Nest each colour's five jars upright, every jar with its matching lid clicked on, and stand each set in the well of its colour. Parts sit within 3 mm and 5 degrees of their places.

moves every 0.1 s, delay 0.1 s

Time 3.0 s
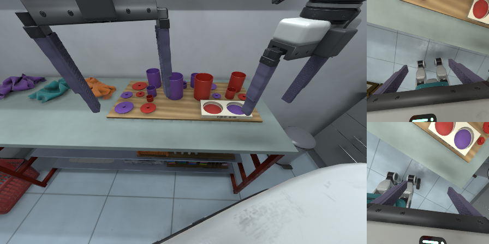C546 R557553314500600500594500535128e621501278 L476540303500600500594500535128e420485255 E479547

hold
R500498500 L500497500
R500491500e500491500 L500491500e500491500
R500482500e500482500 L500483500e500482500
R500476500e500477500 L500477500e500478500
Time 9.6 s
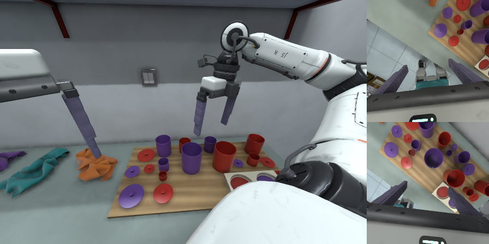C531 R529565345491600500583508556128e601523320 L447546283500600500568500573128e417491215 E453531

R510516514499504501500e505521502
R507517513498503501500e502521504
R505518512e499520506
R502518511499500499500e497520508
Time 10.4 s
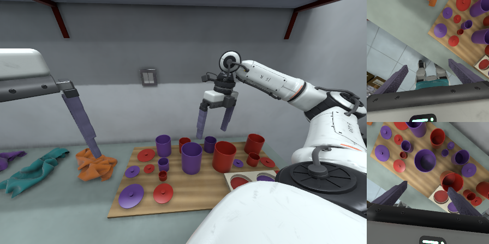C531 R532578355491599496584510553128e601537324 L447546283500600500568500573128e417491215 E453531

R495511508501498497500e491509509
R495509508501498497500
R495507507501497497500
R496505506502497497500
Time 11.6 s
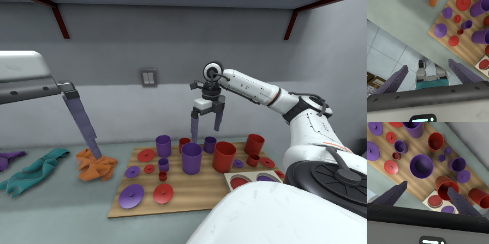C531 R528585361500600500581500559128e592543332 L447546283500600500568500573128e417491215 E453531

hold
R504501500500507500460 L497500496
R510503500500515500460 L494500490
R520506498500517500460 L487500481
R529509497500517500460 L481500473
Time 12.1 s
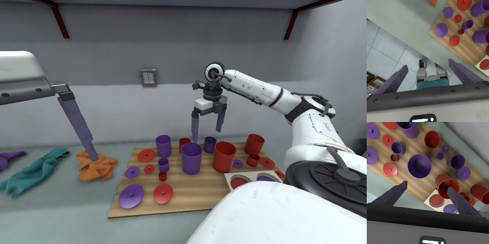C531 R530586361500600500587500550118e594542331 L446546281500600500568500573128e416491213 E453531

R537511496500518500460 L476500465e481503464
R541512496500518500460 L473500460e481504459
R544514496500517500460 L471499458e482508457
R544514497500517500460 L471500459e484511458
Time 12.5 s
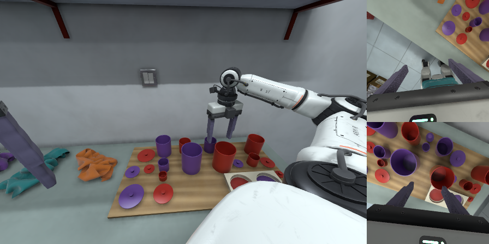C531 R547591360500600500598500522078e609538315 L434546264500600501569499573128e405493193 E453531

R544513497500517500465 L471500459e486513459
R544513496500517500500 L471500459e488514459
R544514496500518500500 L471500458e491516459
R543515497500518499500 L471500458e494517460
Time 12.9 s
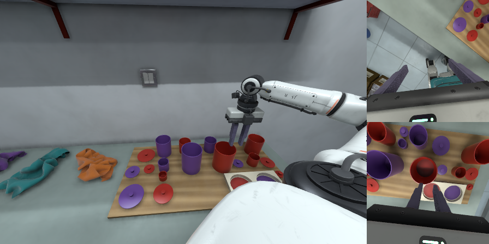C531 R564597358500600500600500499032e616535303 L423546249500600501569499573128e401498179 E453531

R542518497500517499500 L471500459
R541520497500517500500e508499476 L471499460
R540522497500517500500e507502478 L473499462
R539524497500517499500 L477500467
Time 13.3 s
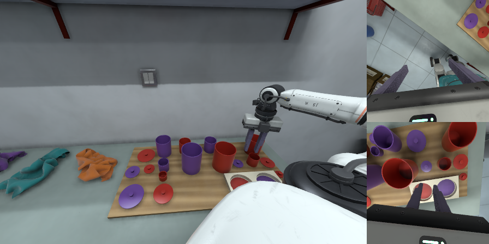C531 R585606356499600500595501469032e621534289 L409547228500600501569499573128e398509158 E453531

R539525497500518499500 L484500477
R539524497501518500500 L490499486
R540524497501517500500 L495499494
R539524497500517499500e502506493
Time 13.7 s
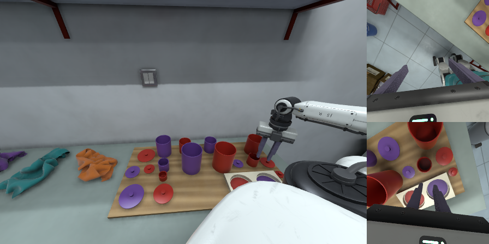C531 R602617354499600500583501445032e622534283 L403547219500600501569499573128e398513152 E453531

R539525497500517499500e502509494
R538524497500518500500
R535522497500518500500
R530519498500517499500
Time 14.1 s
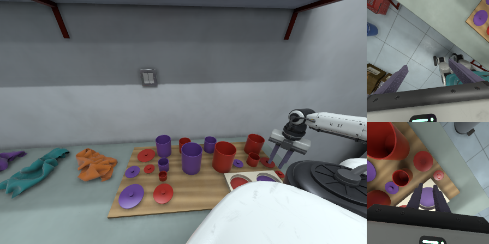C531 R617626353499600500568500427032e622537282 L402546219500600500569500573128e398513152 E453531

R522514499500517499500
R514508499501516499500
R506503499501510499500
hold
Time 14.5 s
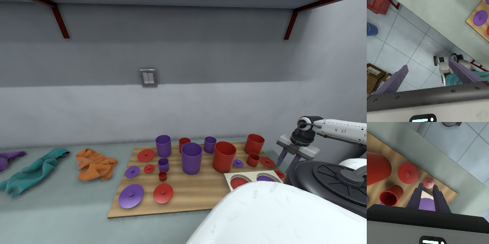C531 R627633352500600500547500412032e622538282 L402546219500600500568500573128e398513152 E453531

R500500500500500500500
hold
hold
R499503500
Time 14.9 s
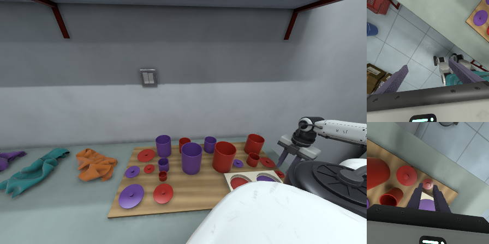C531 R628633352500600500545500411032e622538282 L402546219500600500568500573128e398513153 E453531

R499507500
R499512500
R499516500e500509503
R500514500
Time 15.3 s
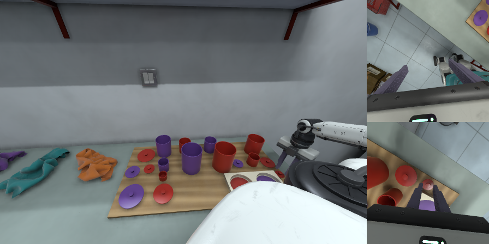C531 R628636352500600500545500411032e622539283 L402546219500600500568500573128e398513153 E453531

R500510500
R500505500
hold
hold
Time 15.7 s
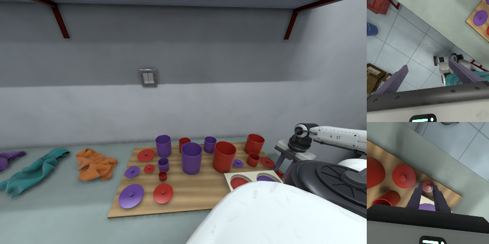C531 R627640352500600500545500411032e622541284 L402546219500600500568500573128e398513153 E453531

R500500499500500500468
hold
hold
hold
hold
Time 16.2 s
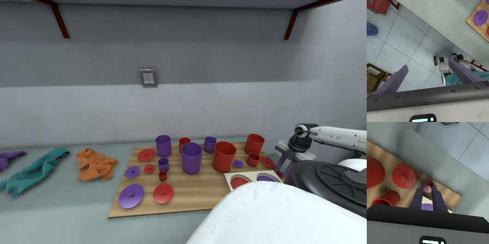C531 R627640352500600500545500411017e622541284 L402546219500600500568500573128e398513153 E453531

hold
R500499500
R500495500
R500489500
R499478501
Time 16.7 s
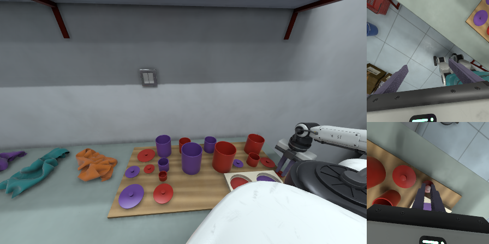C531 R627639352500600500545500411016e622541283 L402546219500600500568500573128e398513153 E453531

R496468501
R488462502499498500500e500488494
R479460503499496500500e500490495
R470463505500495500500e499490500
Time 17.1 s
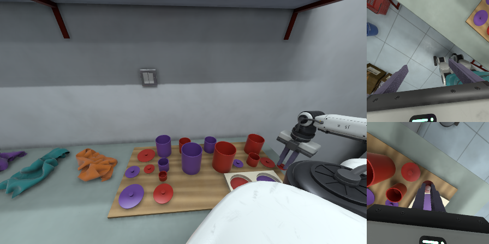C531 R624624353500600500547500412016e622536281 L402546219500600500568500573128e398513153 E453531

R463468507500493501500
R457471507499492501500
R455473506499492500500
R455474506500492500500
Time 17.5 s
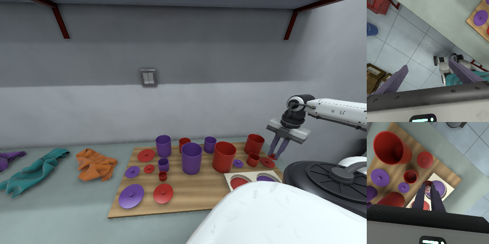C531 R607610356500600500556500417016e622532282 L402546219500600500568500573128e398513153 E453531

R455474505500492501500
R454477504500492501500e495500519
R452482504500492501500e494504523
R451488504500491501500e492505527 L500500500
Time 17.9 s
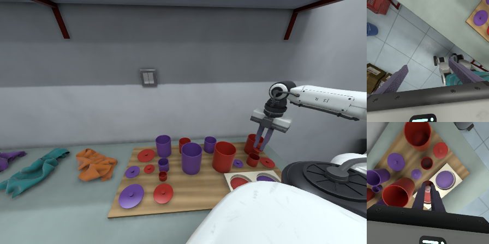C531 R587599358500600500565500424016e620530289 L402546219500600500568500573128e398513153 E453531

R449494503500491501500e491505528
R448498501500491500500e488505531
R448499501500491500500e485508534
R448500500499491501500e482512536
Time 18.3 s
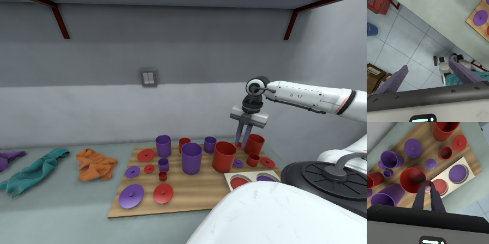C531 R565597359501600500575500434016e616532302 L402546219500600500568500573128e398513153 E453531

R447500499499490501500
R447500498500490500500
R447501497501491500500
R448501496500491501500
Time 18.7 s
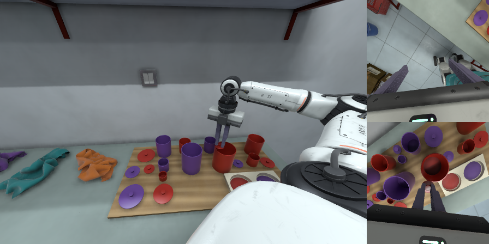C531 R539597359501600500585499447016e603539322 L402547219500600500568500573128e398513152 E453531

R448500495500491501500
R448500495500491501500
R448500494500491500500
R448500492500490500500
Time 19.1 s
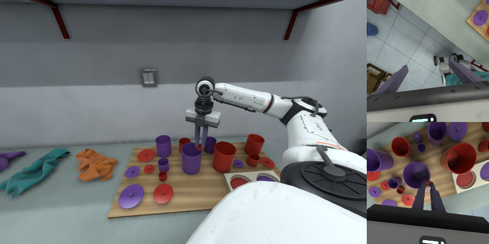C531 R519597357500600500590500457016e591545333 L402547219500600500568500573128e398513152 E453531

R448500492501491501500
R449503491501491501500
R452508490500491500500
R457517491500492500500
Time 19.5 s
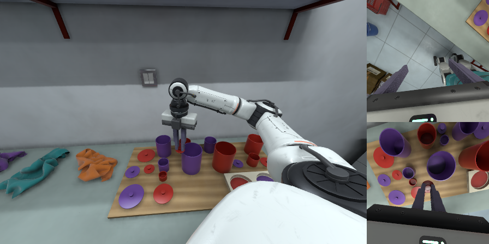C531 R496598353501600500596499471016e570551343 L402547219500600500568500573128e398513153 E453531

R463526492500494501500e471510504
R469535493500495501500e477510502
R476542495500495501500e483514500
R483543496e490517498
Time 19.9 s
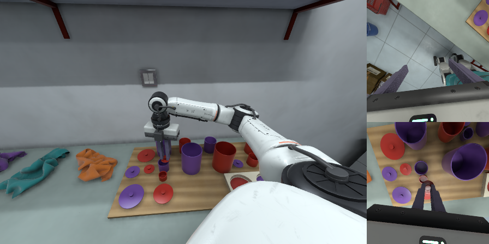C531 R481610350501600500598499480016e555555346 L402546219500600500568500573128e398513153 E453531

R489538497501498501500
R495528499
R499518500
R500508500
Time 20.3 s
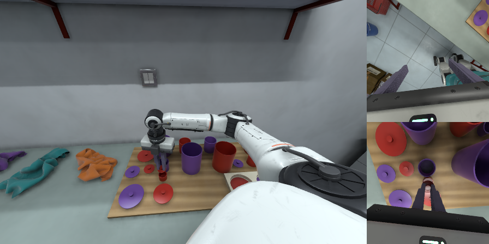C531 R476625349500600500598500483016e551562345 L402546219500600500568500573128e398513153 E453531

hold
R500500500
hold
R500502500
R500511500
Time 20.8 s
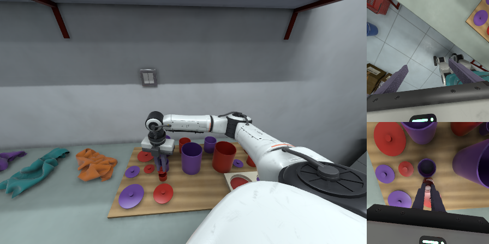C531 R476626349500600500598500483016e551562345 L402546219500600500568500573128e398513153 E453531

R501520500
R501518500
R500512500
R500510500
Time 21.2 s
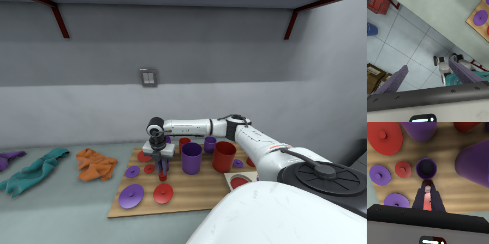C531 R477633349500600500598500483016e552565344 L402546219500600500568500573128e398513152 E453531

R500510500
R500512500
R501514500
R501514499
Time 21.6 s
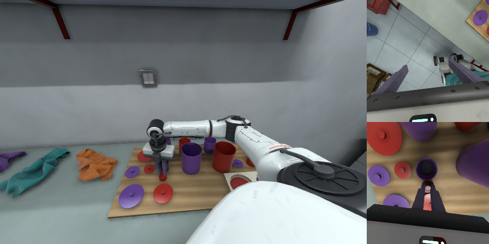C531 R476635350500600501598500483016e551566345 L402546219500600500568500573128e398513153 E453531

R501512499
R501506499
R501498499
R501490499
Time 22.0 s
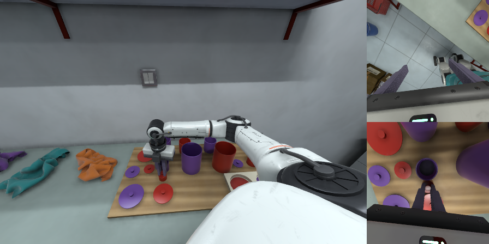C531 R476635349500600501598500483016e551566344 L402546219500600500568500573128e398513153 E453531

R500483500
R500481500
R500482500
R500489500
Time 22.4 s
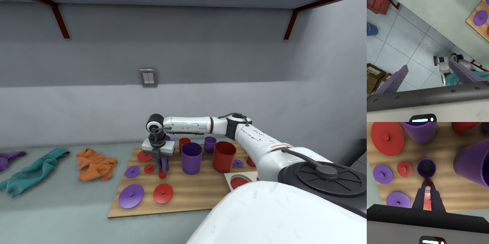C531 R477627349500600500598500482016e552563345 L402546219500600500568500573128e398513153 E453531

hold
hold
hold
R500495500
R501489500
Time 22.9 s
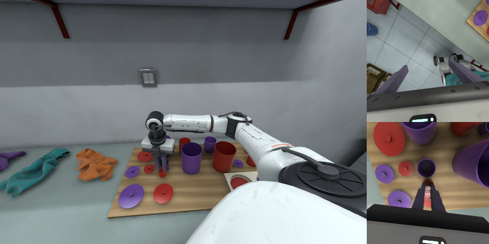C531 R477626349500600500598500483016e552562345 L402546219500600500568500573128e398513153 E453531

R507483498500501500500
R515479496499502500500
R526478493499503500500
R536480491500504500500
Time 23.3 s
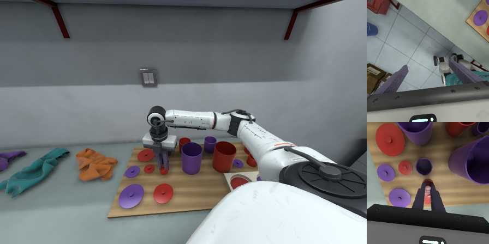C531 R481618348499600500598501481016e558559345 L402546219500600500568500573128e398513153 E453531

R544484490500505499500
R549486490499506499500
R550488491499506499500
R550488493499506499500
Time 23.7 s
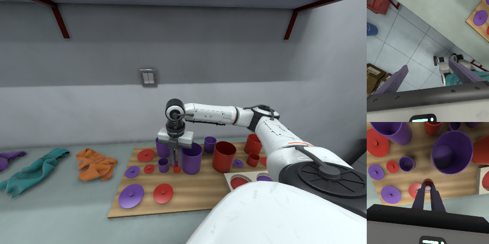C531 R498612344500600501597501474016e573554342 L402546219500600500568500573128e398513153 E453531

R551488495499506499500
R551488498499506500500
R551488500499506500500
R551488503499506499500
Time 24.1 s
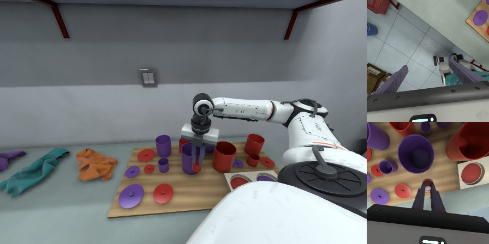C531 R523606342499600500593501464016e599541326 L402546219500600500568500573128e398513153 E453531

R550488506500506499500
R550489508500506499500
R550489510500506500500e525484458
R549490512500506500500e520490462
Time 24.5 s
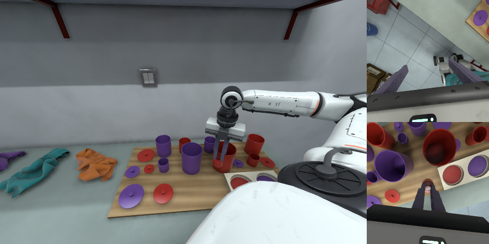C531 R542601343500600500590500457016e610532312 L402546219500600500568500573128e398513153 E453531

R549493515500506499500e514493469
R548498517500506499500
R547504520500506499500
R545509521500506499500
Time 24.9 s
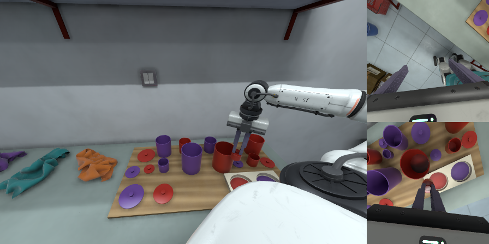C531 R563598349499600500586500449016e617529297 L402547219500600500568500573128e398513152 E453531

R542516522501506499500
R540522523501506499500
R539525524501505499500e500506504
R537525525500505499500e498508510
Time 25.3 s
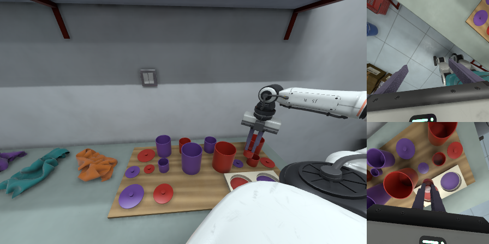C531 R582605359499600499581500441016e618528294 L402547219500600500568500573128e398513153 E453531

R533523524501505499500e497507512
R528520522501504499500e497508511
R519515516e497505509
R511510510501501500500
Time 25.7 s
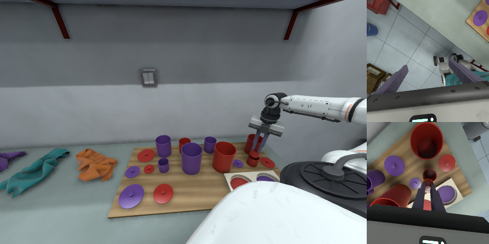C531 R598616370500600499576500436016e617532299 L402546219500600500568500573128e398513152 E453531

R505504505
hold
hold
hold
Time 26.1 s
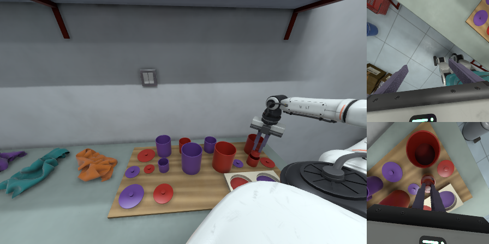C531 R600618371500600500576500435016e617532300 L402546219500600500568500573128e398513153 E453531

R500502500
R501507500
R500517500
R500526500
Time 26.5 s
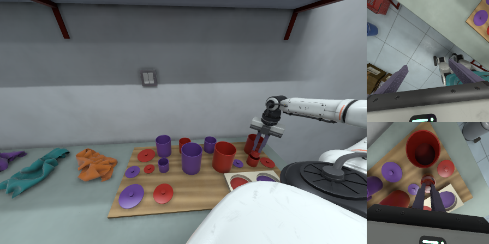C531 R601620371500600500576500435016e616533301 L402546219500600500568500573128e398513153 E453531

R500530500
R500529500
R500520500
R500510500
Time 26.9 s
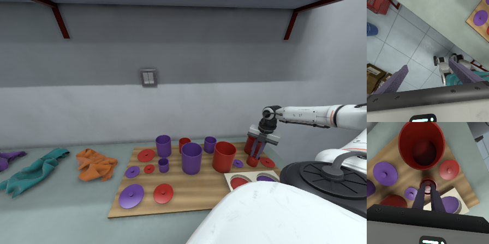C531 R601631371500600500576500435016e615534304 L402546219500600500568500573128e398513153 E453531

R499504500
hold
hold
R500500500500500500510
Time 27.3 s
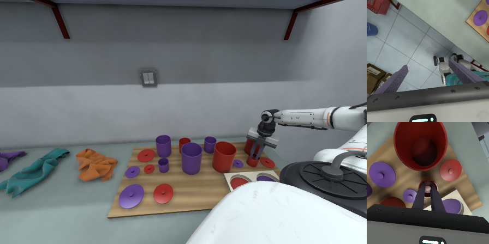C531 R600634371500600500576500435016e615534305 L402546219500600500568500573128e398513153 E453531

R500500500500500500505
hold
hold
hold
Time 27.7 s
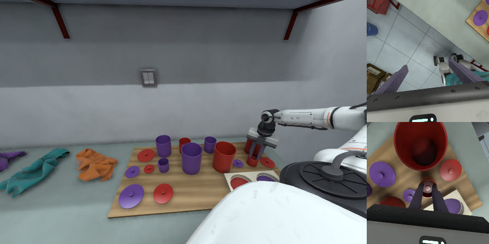C531 R600634371500600500576500435022e615534305 L402546219500600500568500573128e398513153 E453531

hold
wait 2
R500495500
R500488500
R500476499e504499492
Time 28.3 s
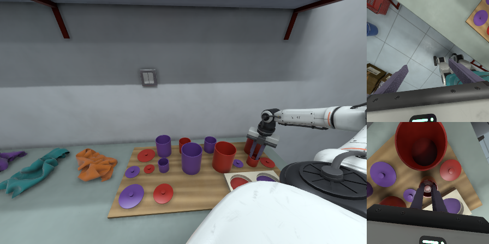C531 R600631371500600500576500435021e615534304 L402546219500600500568500573128e398513152 E453531

R498466500
R492460500
R484459498499501500500
R472466497
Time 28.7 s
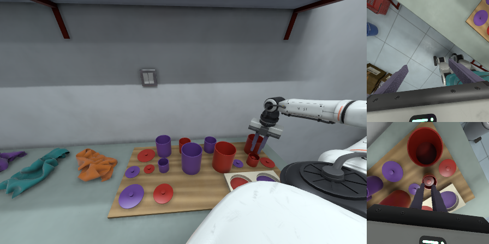C531 R598617371500600501576500435021e616532300 L402546219500600500568500573128e398513153 E453531

R460476497
R452486497e494504514
R448493497e493508517
R446497497
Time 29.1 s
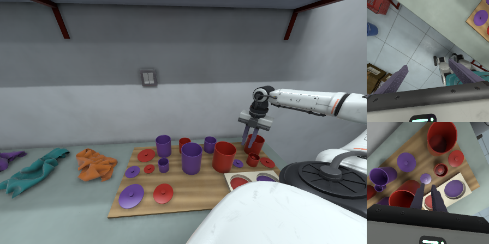C531 R580608370500600500575500434021e615531303 L402546219500600500568500573128e398513153 E453531

R446500496
R446501495
R446500496500501501500
R445500496
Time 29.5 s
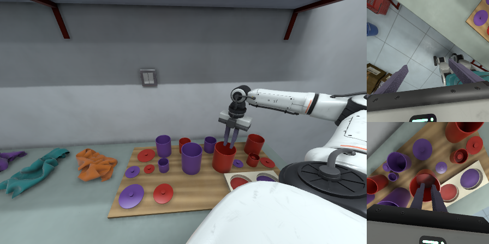C531 R556607369500600500575500434021e610535313 L402546219500600500568500573128e398513153 E453531

R445500496
R446500496500500500500
R446500496
R446500496
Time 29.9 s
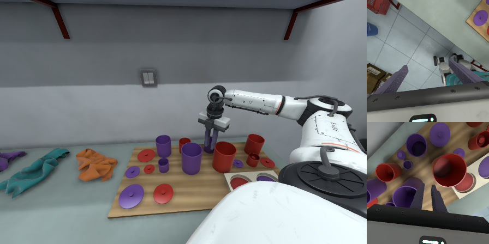C531 R529607367500600500575500434021e595544330 L402546219500600500568500573128e398513153 E453531

R446500496500501500500
R446500496
R445500497e455510521
R446500496e455508517
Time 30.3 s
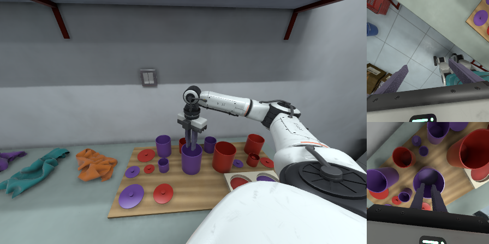C531 R509607365501600500574499433021e581550339 L402546219500600500568500573128e398513152 E453531

R446501496
R447506496500501501500
R450511496
R452518497
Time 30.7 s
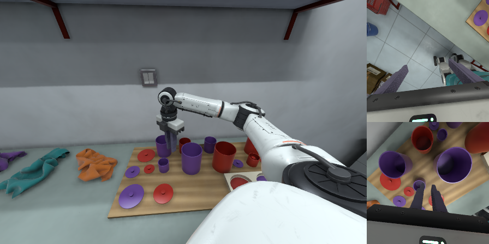C531 R485609364501600499574499432021e559554346 L402547219500600500568500573128e398513153 E453531

R454525497
R457530497
R460533497501500501500
R467533498
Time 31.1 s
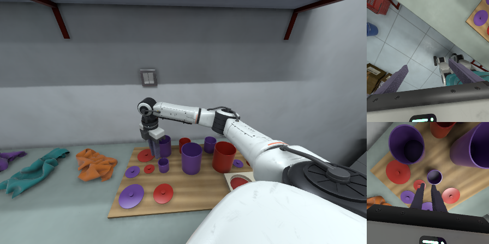C531 R463622362501600499573499432021e536560345 L402547219500600500568500573128e398513153 E453531

R475531499
R486524499
R494516500
R499508500
